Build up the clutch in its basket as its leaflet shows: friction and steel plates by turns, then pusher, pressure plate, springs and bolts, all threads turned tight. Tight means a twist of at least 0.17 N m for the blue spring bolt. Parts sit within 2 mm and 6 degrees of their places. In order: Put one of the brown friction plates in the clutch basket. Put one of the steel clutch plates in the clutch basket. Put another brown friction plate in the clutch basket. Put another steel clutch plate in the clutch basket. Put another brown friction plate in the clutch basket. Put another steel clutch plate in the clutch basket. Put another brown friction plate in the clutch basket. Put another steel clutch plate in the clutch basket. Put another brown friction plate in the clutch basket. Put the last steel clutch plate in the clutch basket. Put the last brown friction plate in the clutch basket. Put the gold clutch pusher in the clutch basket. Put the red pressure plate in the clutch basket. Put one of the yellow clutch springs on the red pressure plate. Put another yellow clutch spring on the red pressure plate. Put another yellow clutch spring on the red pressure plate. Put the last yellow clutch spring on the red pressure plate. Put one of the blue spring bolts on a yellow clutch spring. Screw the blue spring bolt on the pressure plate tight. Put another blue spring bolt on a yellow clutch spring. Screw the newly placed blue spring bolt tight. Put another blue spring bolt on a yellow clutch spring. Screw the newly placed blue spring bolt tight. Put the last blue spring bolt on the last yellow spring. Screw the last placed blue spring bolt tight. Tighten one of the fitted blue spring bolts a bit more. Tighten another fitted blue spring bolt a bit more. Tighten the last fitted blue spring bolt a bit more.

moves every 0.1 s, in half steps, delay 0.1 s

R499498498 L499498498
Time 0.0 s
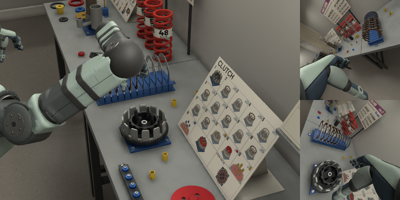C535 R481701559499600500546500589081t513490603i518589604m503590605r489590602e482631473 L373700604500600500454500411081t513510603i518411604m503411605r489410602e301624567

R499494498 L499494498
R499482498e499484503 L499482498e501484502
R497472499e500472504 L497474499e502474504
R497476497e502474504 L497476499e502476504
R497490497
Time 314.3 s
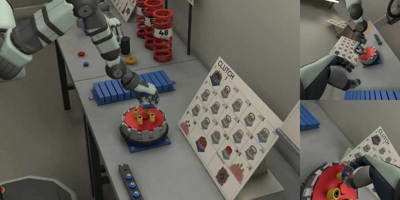C535 R493737578505600501598495520014t510527604i521553606m505552604r491536547e449627547 L459704631504596474424520562029t513482605i520440605m505440606r492466555e388623688

R498498501499508498500
hold
R499498498t508521492i497487495m500492497
hold
R499498498500502500500t508520492
R499498498500504500500
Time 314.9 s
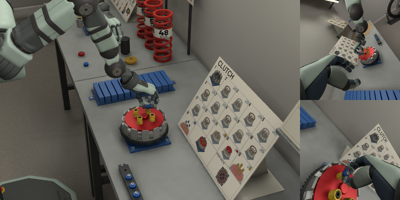C535 R493737578506600501599494515014t511526604i520553605m505552604r491536547e448627549 L459704631504596474424520562029t513482605i520440605m505440606r492466555e388623688

R499498498500506500500
R499498498500508500500
R497498499500508500500
R497498499500508500500
R499498498500508500500
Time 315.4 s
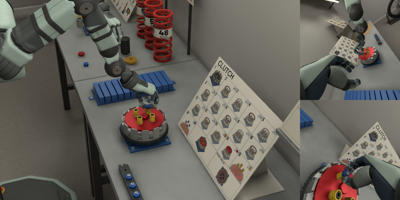C535 R493737578505600500599495510014t511526604i520553605m505552605r491536547e448627551 L459704631504596474424520562029t513482605i520440605m505440606r492466555e388623688

R499498498500506500500
R497498499500506500500
R497498499502508499500t509521492
R497498499500508500500
R497498499500508500500
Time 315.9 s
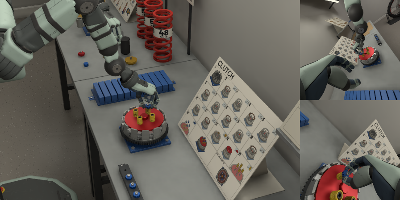C535 R493737578505600501600495504014t511526604i520553605m505552605r491536547e448628553 L459704631504596474424520562029t513482605i520440605m505440606r492466555e388623688

R499498498500508500500
hold
R497498499
hold
hold
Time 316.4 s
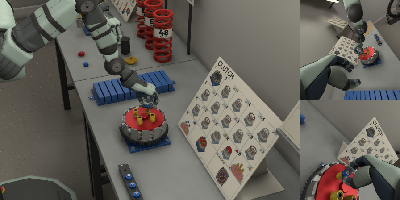C535 R493737578505600500600495499014t511526604i520553605m505552605r491536547e448628554 L459704631504596474424520562029t513482605i520440605m505440606r492466555e388623688

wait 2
Rt504511497i499493498m500496498
Rt501500500i500499500m500499500
Rt500499500i500501500m500501500
hold
Rt501500500i500501500m500501500
Rt501499500i500501500m500501500
Rt501495500i500505500m500505500
Rt501494500i500505500m500507500r500499504
Rt501496500i500503500m500505500
Rm500502500r500499504
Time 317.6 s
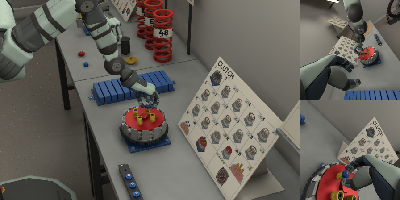C535 R493737578505600500600495499026t512520604i520559606m505558605r491536547e448628555 L459704631504596474424520562029t513482605i520440605m505440606r492466555e388623688

Rr500499505
hold
Rr500499504
hold
hold
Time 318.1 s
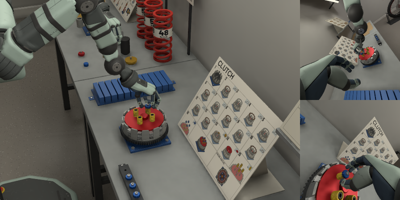C535 R493737578505600500600495499029t512518604i520560606m505560605r491534555e448628555 L459704631504596474424520562029t513482605i520440605m505440606r492466555e388623688

R499500498500470500500e510502457
R499500498500440500500
R499500494500430500500
R500498496502434499500
R500496500502458499500
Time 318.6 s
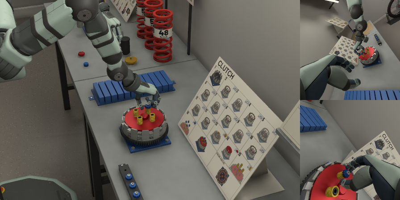C535 R493737578505600501592495540029t512518604i520560606m505560605r491533556e449628541 L459704631504596474424520562029t513482605i520440605m505440606r492466555e388623688

Rt500502500i500497499m500499500
Rt500505500i500494499m500495500
R498498501t500508500i500494500m500492500
Rt500504500m500495500
Rt500504500i500496500m500495500
